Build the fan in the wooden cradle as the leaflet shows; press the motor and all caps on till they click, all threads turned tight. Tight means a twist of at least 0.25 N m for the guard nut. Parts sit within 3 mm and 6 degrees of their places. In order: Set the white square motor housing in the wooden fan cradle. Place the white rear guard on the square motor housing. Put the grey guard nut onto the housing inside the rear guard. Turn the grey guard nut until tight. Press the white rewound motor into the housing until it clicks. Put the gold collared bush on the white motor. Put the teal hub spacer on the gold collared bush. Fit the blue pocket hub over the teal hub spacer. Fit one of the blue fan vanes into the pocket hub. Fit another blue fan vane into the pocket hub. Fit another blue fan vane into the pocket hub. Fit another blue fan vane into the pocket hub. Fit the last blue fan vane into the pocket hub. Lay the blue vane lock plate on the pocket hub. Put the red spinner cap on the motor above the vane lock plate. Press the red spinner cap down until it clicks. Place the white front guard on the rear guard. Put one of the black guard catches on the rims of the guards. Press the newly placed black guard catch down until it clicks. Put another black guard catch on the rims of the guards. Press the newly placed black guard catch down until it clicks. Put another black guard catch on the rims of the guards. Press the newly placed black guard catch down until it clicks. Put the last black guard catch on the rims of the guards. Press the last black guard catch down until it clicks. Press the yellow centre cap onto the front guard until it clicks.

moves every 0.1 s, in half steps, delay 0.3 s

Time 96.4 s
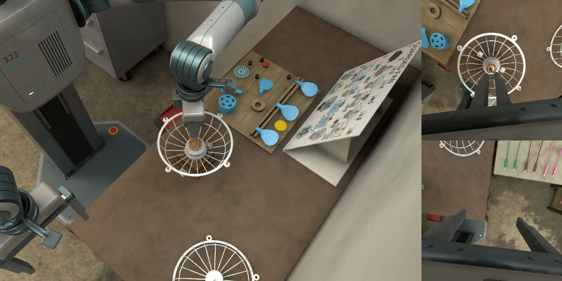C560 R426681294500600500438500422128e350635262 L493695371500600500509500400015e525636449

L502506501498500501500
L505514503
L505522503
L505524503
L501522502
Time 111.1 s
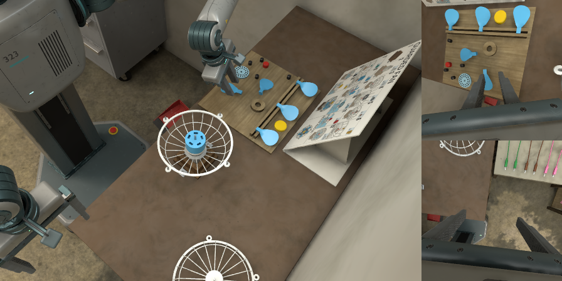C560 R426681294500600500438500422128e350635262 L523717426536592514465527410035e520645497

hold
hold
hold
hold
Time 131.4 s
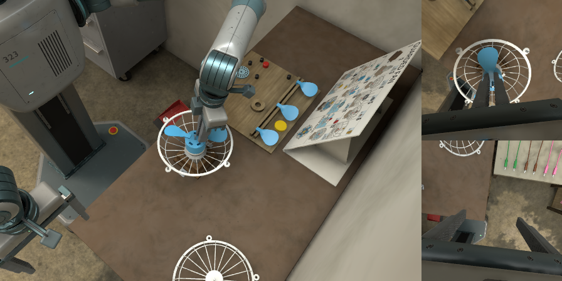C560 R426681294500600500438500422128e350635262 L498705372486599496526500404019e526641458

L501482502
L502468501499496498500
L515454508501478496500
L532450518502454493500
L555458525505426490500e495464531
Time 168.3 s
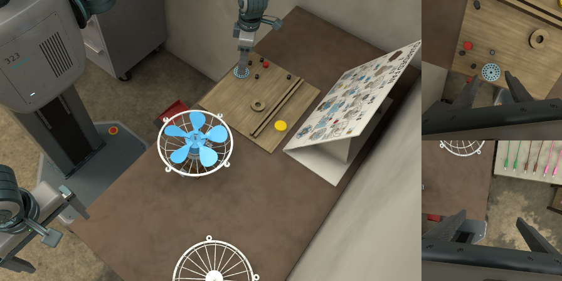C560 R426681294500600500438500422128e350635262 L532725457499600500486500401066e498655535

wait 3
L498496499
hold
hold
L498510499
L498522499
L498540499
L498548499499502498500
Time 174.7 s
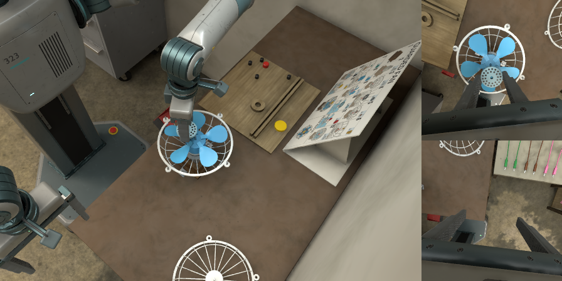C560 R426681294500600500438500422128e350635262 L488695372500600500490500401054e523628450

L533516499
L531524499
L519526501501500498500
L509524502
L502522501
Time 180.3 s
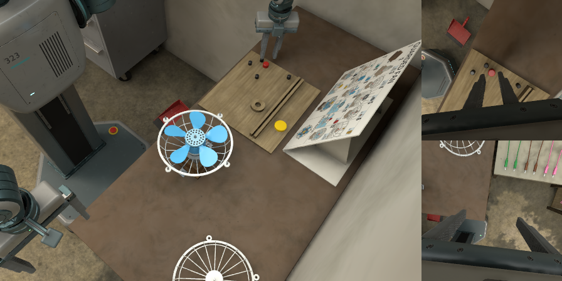C560 R426681294500600500438500422128e350635262 L555723466500600500600500503032e501653532

L496526499
L496546499
L498558499499498498500
L498550501
L498536501
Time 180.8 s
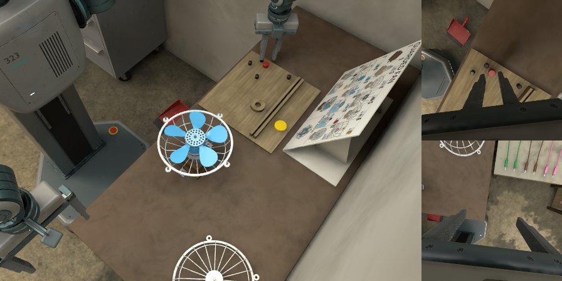C560 R426681294500600500438500422128e350635262 L555725466500600500600500503032e501653532

L498518501
hold
hold
hold
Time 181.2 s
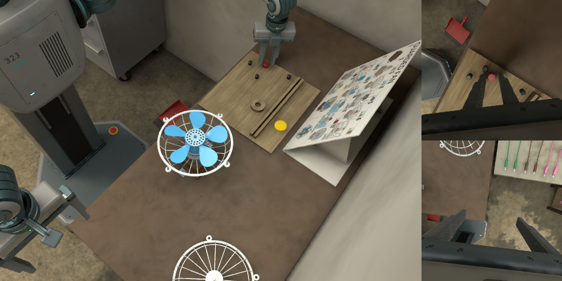C560 R426681294500600500438500422128e350635262 L555733466500600500600500504032e501655531

L498498499500500500468
hold
hold
hold
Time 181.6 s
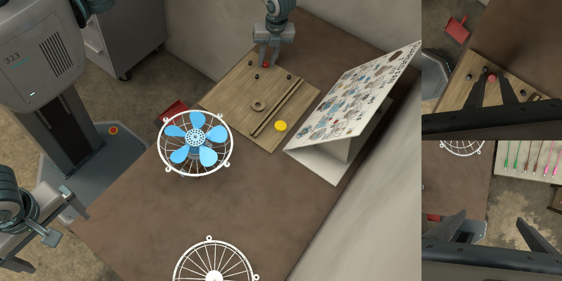C560 R426681294500600500438500422128e350635262 L555734466500600500600500504023e501655531

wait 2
L498482501
L495466497
L485442477e506484492
L470428455e514478483
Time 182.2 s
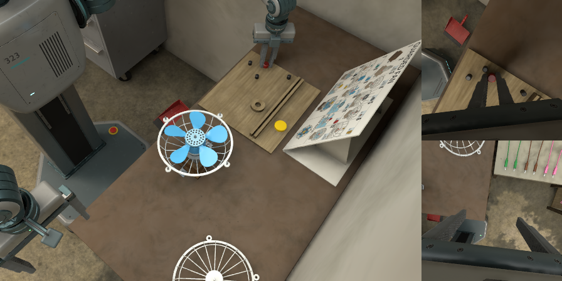C560 R426681294500600500438500422128e350635262 L555734466500600500600500504021e501655531

L450428423e524476468
L435436400e533474457
L424446385
L420448380
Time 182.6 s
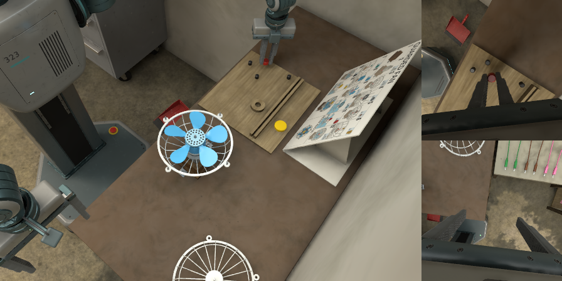C560 R426681294500600500438500422128e350635262 L552725462501600500600499504021e501653531

L418450378
L417452376
L419452376e550460408
L419452376e549456400
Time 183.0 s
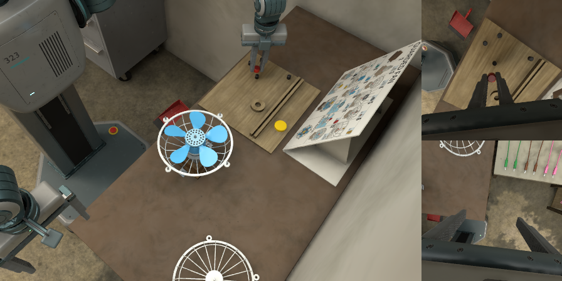C560 R426681294500600500438500422128e350635262 L541717444501600500600499504021e507649524

L419452376e545454393
L417452376e541454386
L418452378e537456378
L420450378e533454373
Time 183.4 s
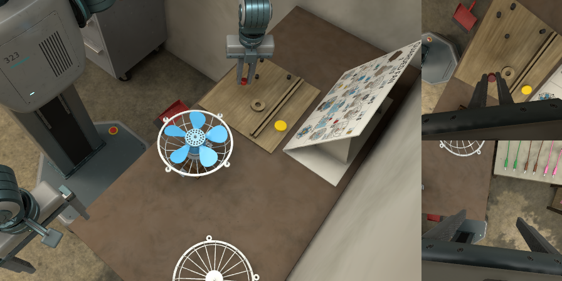C560 R426681294500600500438500422128e350635262 L527708422501600500600499504021e516642506

L420452378e528454369
L419456376e520454363
L417462375e512458359
L419468374e505460357
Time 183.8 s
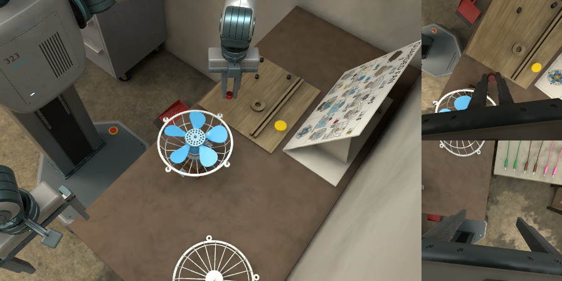C560 R426681294500600500438500422128e350635263 L516702405501600500600499504021e520636492

L420474378e500466358
L425482387e494474366
L438488410e491482392
L456492436
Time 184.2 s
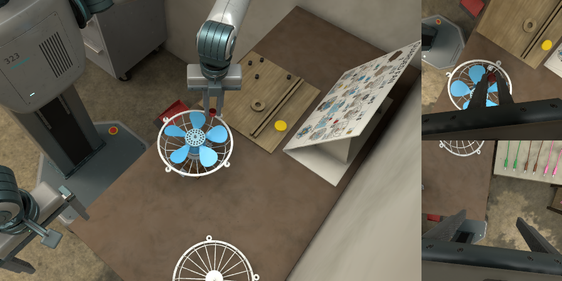C560 R426681294500600500438500422128e350635262 L504696385501600500600499504021e523629470

L475494464
hold
hold
hold
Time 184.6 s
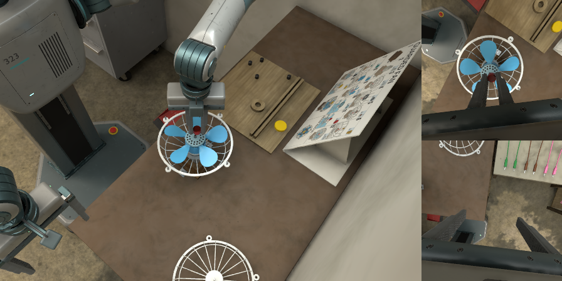C560 R426681294500600500438500422128e350635262 L494694370500600500600500504021e522624450

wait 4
L499500504
hold
hold
L501498504
hold
hold
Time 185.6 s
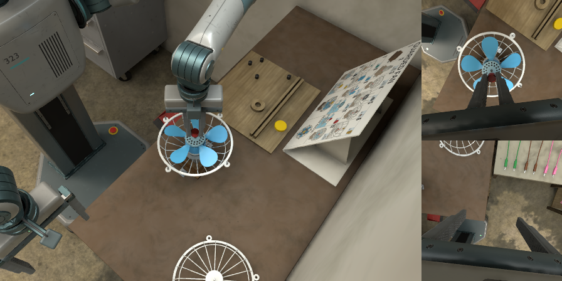C560 R426681294500600500438500422128e350635262 L494694369500600500600500504021e522624450

L499498502
L499502504
L499510511
L498518513
L498524513
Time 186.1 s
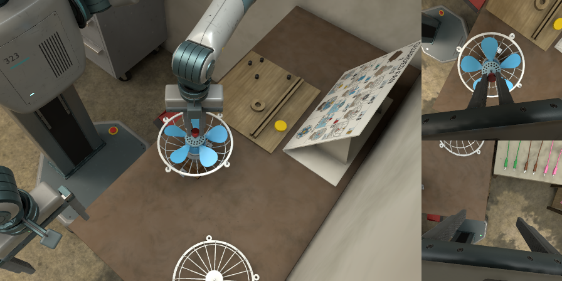C560 R426681294500600500438500422128e350635262 L494694369500600500600500504021e522624450

L498524509
L499520504
L499518502
L499516502
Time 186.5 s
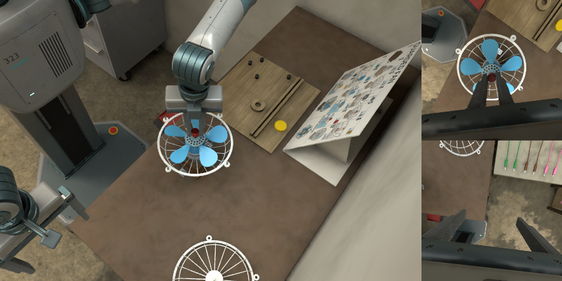C560 R426681294500600500438500422128e350635262 L494697371500600500600500504021e522626451

L499514502
hold
hold
hold
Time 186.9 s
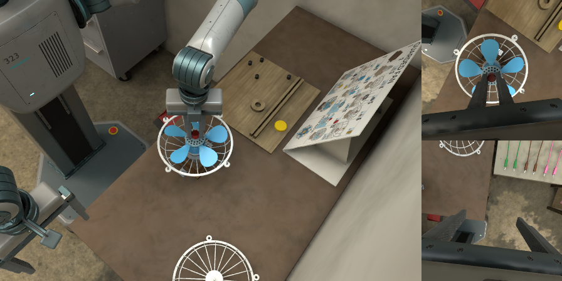C560 R426681294500600500438500422128e350635262 L494701371500600500600500504021e523628451

hold
L499498502500502500510
L499498502500502500508
hold
hold
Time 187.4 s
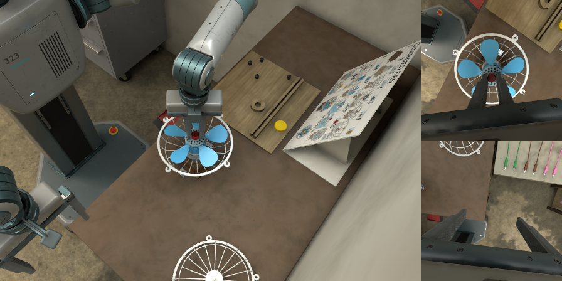C560 R426681294500600500438500422128e350635262 L494701371500600500600500503026e523628451

L499494502
L499488502
L501482502
L500478500
L500480500
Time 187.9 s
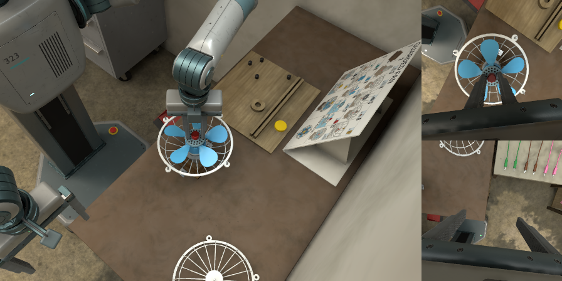C560 R426681294500600500438500422128e350635262 L494701371500600500600500503029e523628451

hold
hold
hold
L499498502500500500471
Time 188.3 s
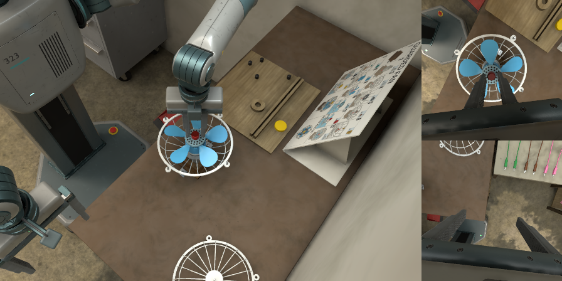C560 R426681294500600500438500422128e350635262 L494698371500600500600500503029e522627451

hold
hold
hold
L499504502
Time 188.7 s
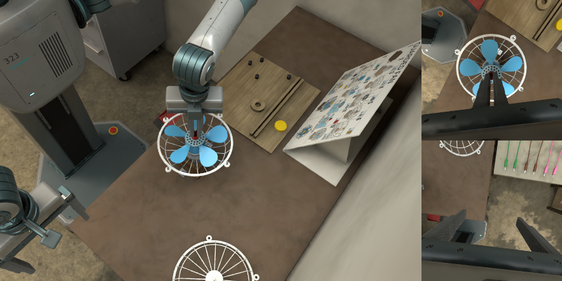C560 R426681294500600500438500422128e350635262 L494698371500600500600500503000e522627451

L499514502
L499524502
L499528502
L499530502
Le501512498
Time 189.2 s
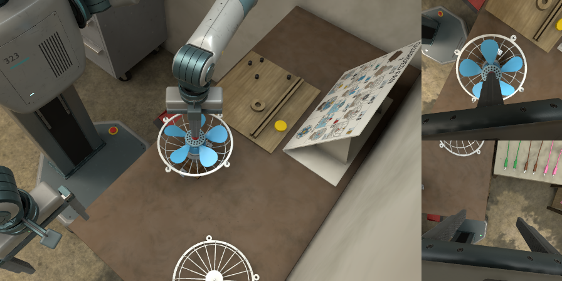C560 R426681294500600500438500422128e350635262 L494699371500600500600500503000e523627451

hold
hold
hold
hold
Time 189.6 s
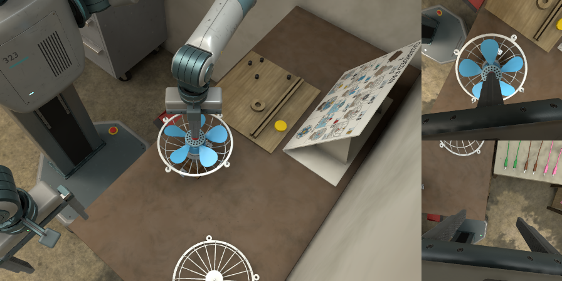C560 R425681294500600500438500422128e350635262 L494699371501600499600499503000e523628451

hold
R515504500499500498500 L499516504
R530510497 L500502506501500502524
R562524492496500495500 L508482521501502502500
R589534490494500493500 L516464541501506502500
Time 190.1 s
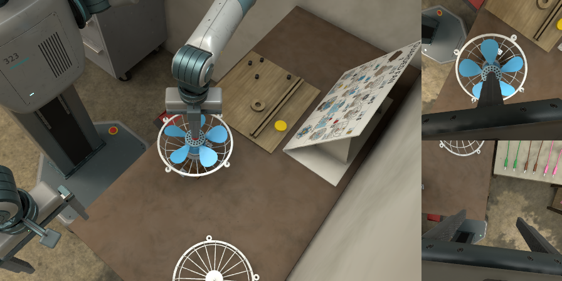C560 R426681294500600500438500422128e350636263 L494699371501600500600499503000e522627451

R614542489493500492500 L532466574500514500500
R626546488491500490460 L545482603498520501500e506508611
R635552485491500490460 L555506623500526500500
R639556484491500490460 L560522630500526500500
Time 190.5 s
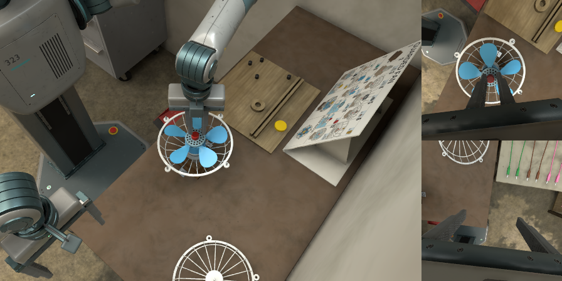C560 R436685292502600499438500422128e356637263 L496697374500600500600500501024e522627453

R641558483493500490468 L560532630500528500500
R640558481492500488500 L559536628500526500500
R640556481490500488500 L557538627502526499500
R639556482490500488500 L557540627502526499500
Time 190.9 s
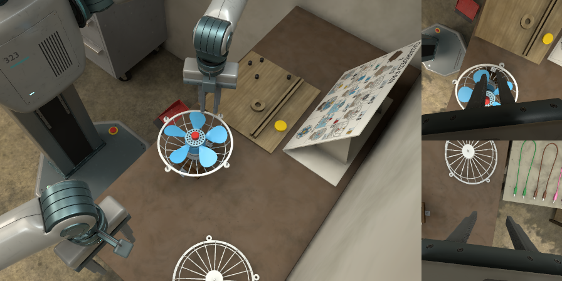C560 R457693290506600495438500422059e371640265 L504697392500600499599500488024e523629473

R639556482490500488500 L557542627502526499500e462544624
R639556482490500488500e600528549 L557542627500526500500
R634552481492500488500 L557542627500526500500e449542615
R622546482492500488500e589524555 L557540627501526498500
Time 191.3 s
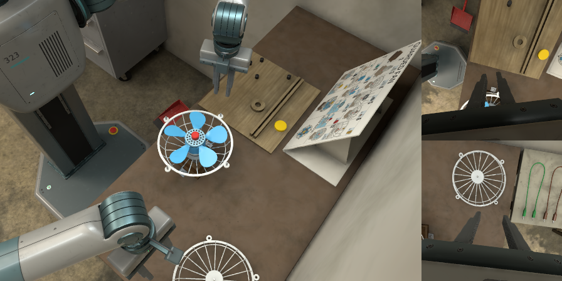C560 R482703286512599490438500422056e392646272 L515704415499600500596500472024e518640500

R594540485493500490500 L557544627501526498500e442550601
R566524489 L556540625501526498500e442542592
R538510493 L556540625502526499500
R520506496 L554540624502526499500
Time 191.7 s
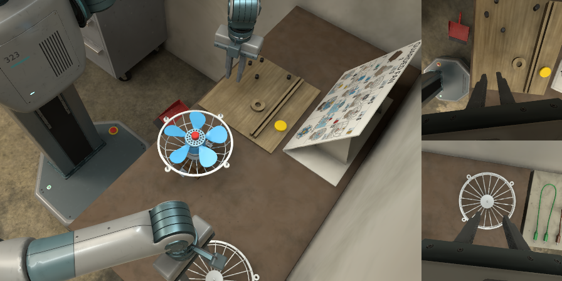C560 R500711284516598487438500422056e403649278 L524711433499600499592500460024e512645515

L554540619502526499500
L550536610499524498500
R499498498 L541528588499518498500
L528520565499512498500
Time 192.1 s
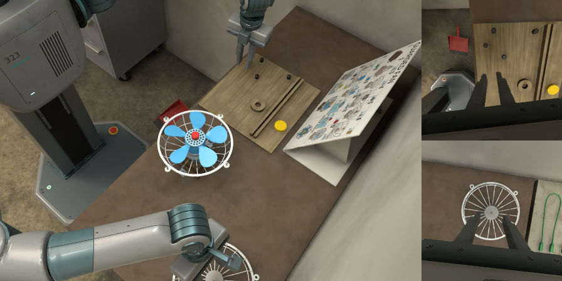C560 R507713283518597485438500422056e409650282 L533717452499600500585500447024e502651530

R498498499 L515510537501508498500
hold
L499500504502502499500
L498498501
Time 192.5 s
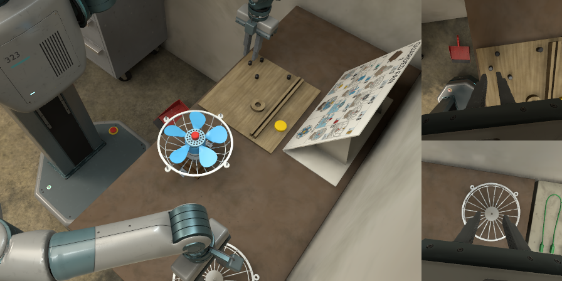C560 R507714283519597485438500422056e410650282 L539722466500600499579500439024e494654538

hold
hold
hold
hold
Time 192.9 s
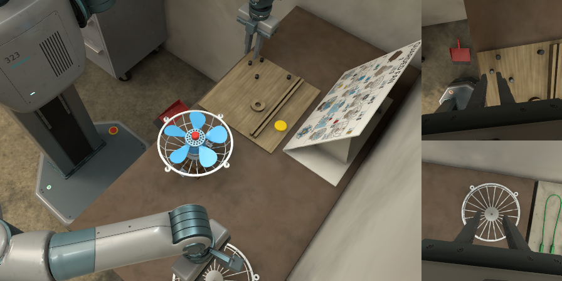C560 R507714283519597485438500422056e410650282 L540723467500600500578500438024e494655539

R496498499 L497496497
L495496497
L495496497
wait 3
R501510496
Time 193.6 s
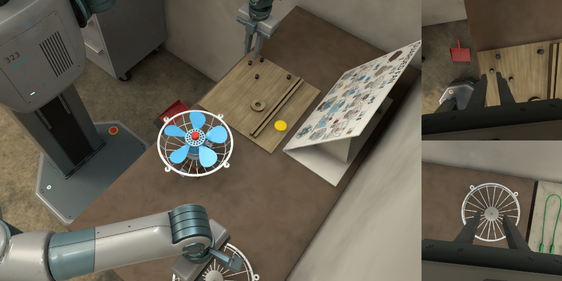C560 R507714283519597485438500422056e410650282 L540723467500600500579500438024e494655539

R506526492499500498500
R509546489
R511558488
R509552489
R506536492
R501520498
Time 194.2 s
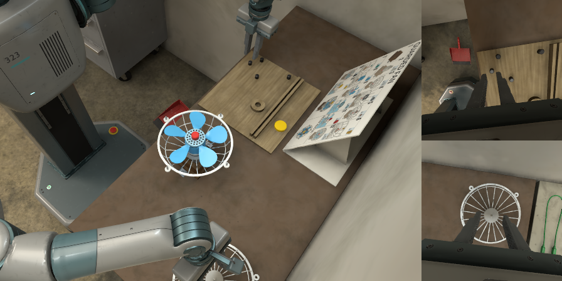C560 R508717282519597485438500422056e410652283 L540723467500600500579500438024e494655539

hold
hold
hold
R498498499500500500460
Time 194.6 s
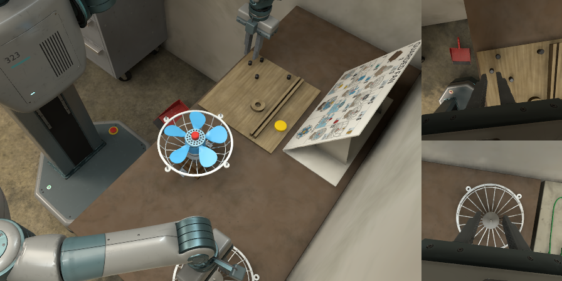C560 R510724280519597485438500422056e411656284 L540723467500600500579500438024e494655539

R498498499500500500460
R496498499500500500460
R496496499500500500490
R496496499500500500490
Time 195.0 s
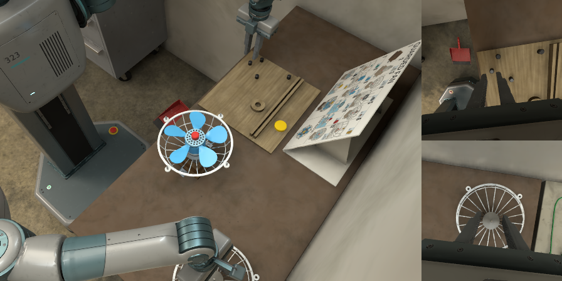C560 R510725281519597485438500422043e411657284 L540723467500600500579500438024e494655539

R498496501500500500490
R498498501
hold
hold
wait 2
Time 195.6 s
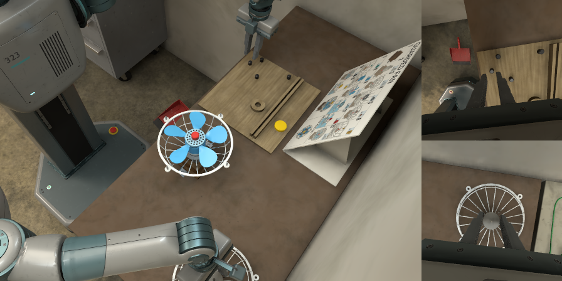C560 R510725281519597485438500422043e411656284 L540723467500600500579500438024e494655539

R496484499
R497466503
R494438516500504500500
R492416536500508500500
R486404565500516500500
R481402589500522500500
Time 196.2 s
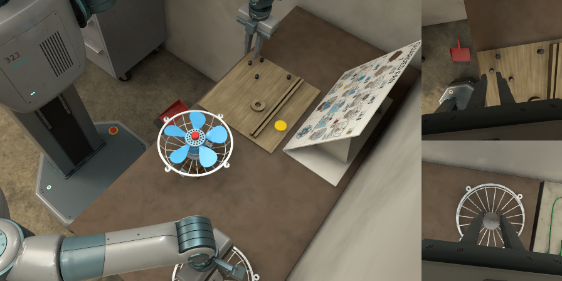C560 R510721281519597485437500422043e411654284 L540723467500600500579500438024e494655539

R477404605500526500500
R477406611500528500500
R475406614500530500500
R476408616501530502500
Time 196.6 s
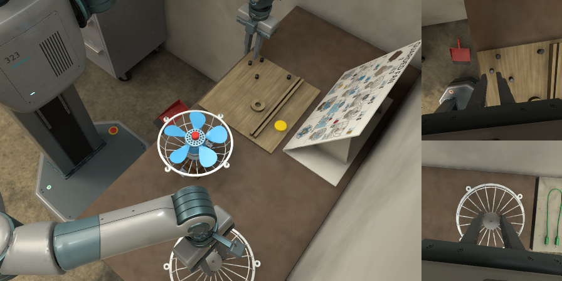C560 R508708291518597483431500428043e412648284 L540723467500600500579500438024e494655539

R474412616501530502500
R473418621501528502500
R473432627500530500500
R473448633500534500500e544452564
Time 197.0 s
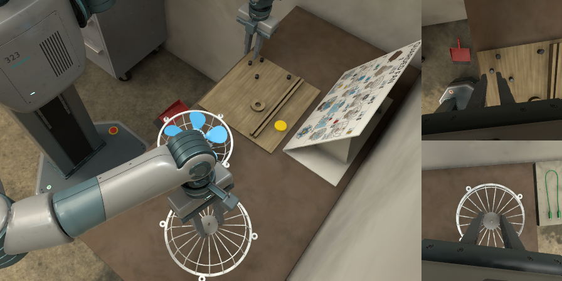C560 R504692311514597480419500441043e417636291 L540723467500600500579500438024e494655539

R471468640500536500500e544450570
R469484643502536499500e548458576
R470500645502536499500e549468579
R469510643502536499500e546462584
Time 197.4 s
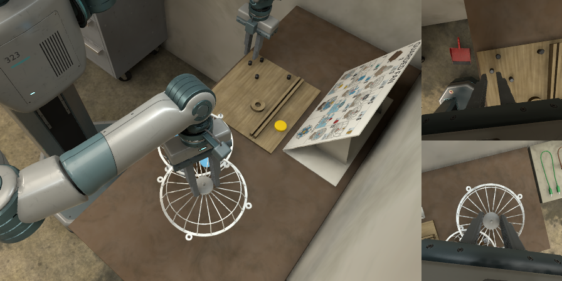C560 R501683332511597477410500457043e423628300 L540723467500600500579500438024e494655539

R472516636500536500500e545466587
R472516625500534500500e543474583
R477514599500526500500e536490566
R483510568502518499500e526498546
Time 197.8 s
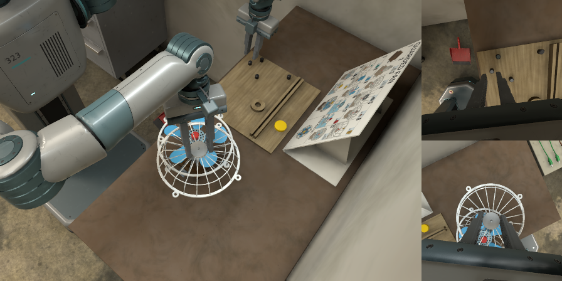C560 R496684354506597476403500476043e430621312 L540723467500600500579500438024e494655539

R489506539
R492502521
hold
R497498505500502500500
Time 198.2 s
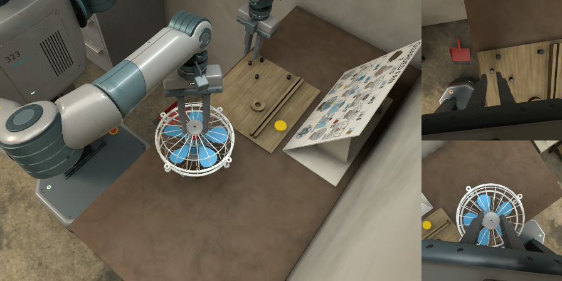C560 R494686367503597475401500487043e434619320 L540723467500600500579500438024e494655539

hold
hold
hold
hold
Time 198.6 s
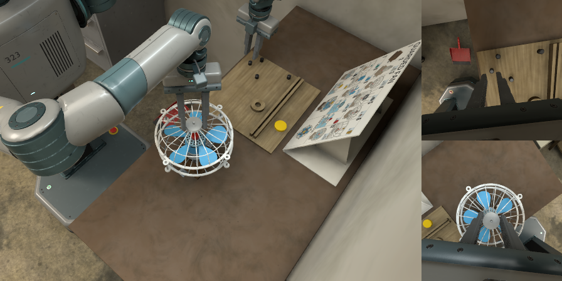C560 R494686369503597476401500488043e435619321 L540723467500600500579500438024e494655539

R498508499
R499520498500502500500
R499528498
R499530498
R498526499502502499500
R496522499
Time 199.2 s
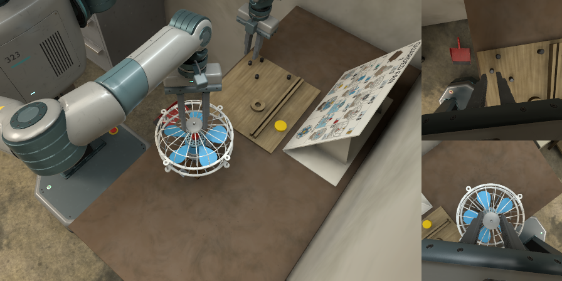C560 R494688369502597476401500489043e435621322 L540723467500600500579500438024e494655539

R496520499
R496518499
R498516501
R498516501
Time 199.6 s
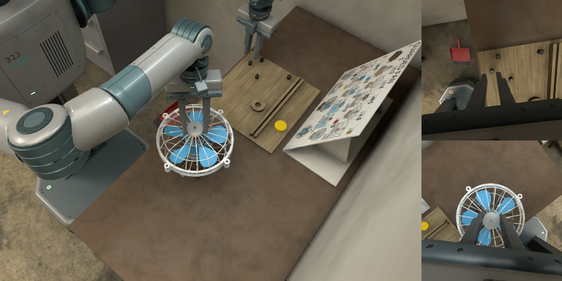C560 R494692369502597476400500490043e436624321 L540723467500600500579500438024e494655539

hold
hold
R496500499
hold
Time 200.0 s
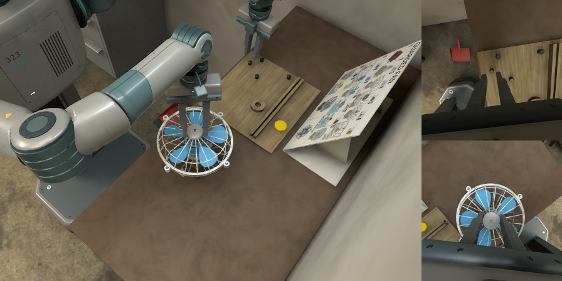C560 R494695369502597476400500490043e436625321 L540723467500600500579500438024e494655539

hold
hold
R498498501500500500510 L498512499
R498496501500500500509 L498526499
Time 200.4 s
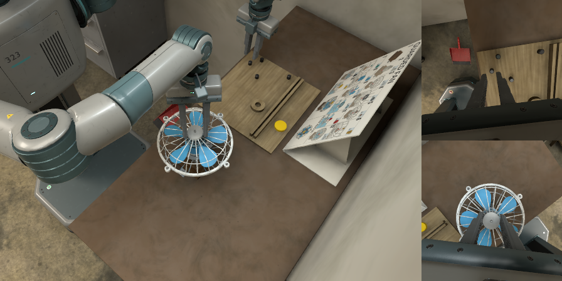C560 R494696369502597476400500490043e436625320 L540723467500600500579500438024e494655539

R496486499 L498546499
R493470496 L498558501
R477452478 L498552501
R458442456502500499500 L498536499
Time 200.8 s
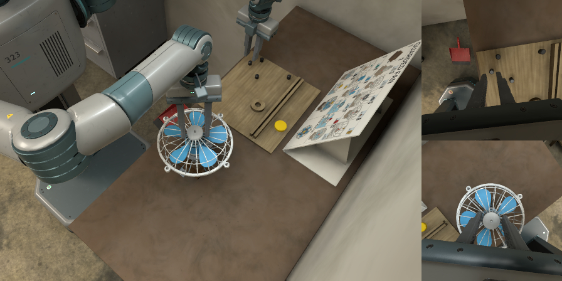C560 R494696369502597476400500490052e436625321 L540725467500600500579500438024e494655539

R433448428506500500500 L496518499
R414462409509500502500 L498506499499500498476
R407476396511500501500
R402484394511500501500
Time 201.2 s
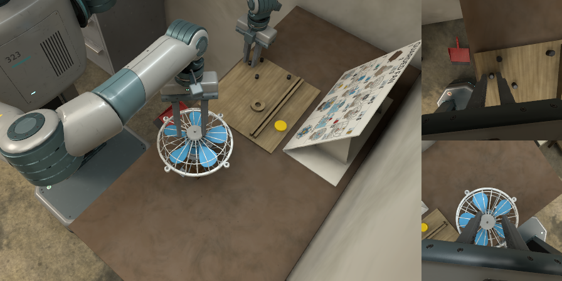C560 R489688364503597477400500490052e431621314 L540733467500600500579500438024e495656538

R400488394509500502500
R400490394509500503500e390508395
R399490392509500503500
R399490392509500503500
